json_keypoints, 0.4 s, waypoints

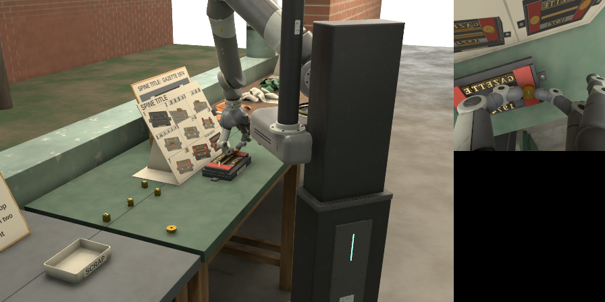R 464 101 848, 4 -6 -100, 47 -88 8, 19, tips 0 -24 157, 30 113 166, 0 19 159, -30 114 166. Base. Camera -1080 676 1462, 88 -31 -35, -33 -94 0
{"arm": {"points": [459.8, 108.7, 967.7, 455.3, 118.2, 846.5, 473.6, 83.7, 849.5], "thumb": [0.0, -23.6, 157.2], "index": [30.3, 112.8, 166.2], "middle": [0.0, 18.9, 158.8], "ring": [-30.3, 113.9, 165.8]}, "base": [0.0, 0.0, 0.000]}

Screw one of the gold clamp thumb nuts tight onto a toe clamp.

{"arm": {"points": [465.7, 109.4, 967.0, 466.7, 112.5, 846.4, 458.0, 89.6, 848.2], "thumb": [0.0, -7.6, 149.2], "index": [30.3, 99.4, 174.6], "middle": [0.0, -5.2, 145.8], "ring": [-30.3, 104.9, 172.5]}, "base": [0.0, 0.1, 0.000]}
